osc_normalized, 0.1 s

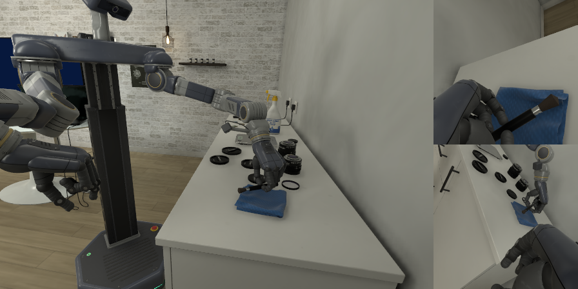R 619 -166 119, -1 18 -98, -7 98 18, 13, tips 15 27 124, 15 67 126, 7 44 74, -10 40 66, -22 39 60. L 687 268 35, 2 -1 -100, -97 25 -2, 1, tips 18 -34 106, 19 -57 108, 6 -44 65, -10 -42 57, -22 -42 52. Camera 1041 -164 346, -77 56 -31, 58 81 3

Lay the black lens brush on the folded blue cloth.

[0.000, 0.000, 0.000, 0.000, 0.000, 0.000, 0.74, 0.000, 0.000, 0.000, 0.000, 0.000, 0.000, 0.000, 0.000, 0.000, 0.000, 0.000, 0.000, 0.000, 0.000, 0.000, 0.000, 0.000, 0.000, 0.000, 0.000, 0.000, 1.00, 0.000, 0.000, 0.000, 0.000, 0.000, 0.000, 0.000, 0.000, 0.000, 0.000, 0.000, 0.000, 0.000, 0.000, 0.000]
